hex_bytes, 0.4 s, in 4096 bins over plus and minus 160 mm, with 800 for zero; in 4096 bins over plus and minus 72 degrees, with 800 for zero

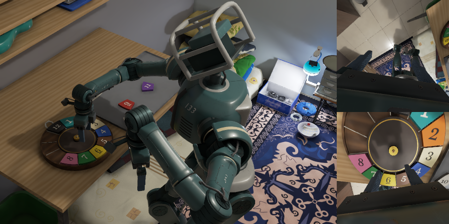R -261 1324 1372, 0 100 0, 20 0 98, 64. L -28 1025 910, 0 100 0, -21 0 98, 110. Base. Camera 1412, 4 65 76, 100 -6 0

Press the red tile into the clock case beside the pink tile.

690D2C8047FE8018BF6BC800800800800800800000800800800
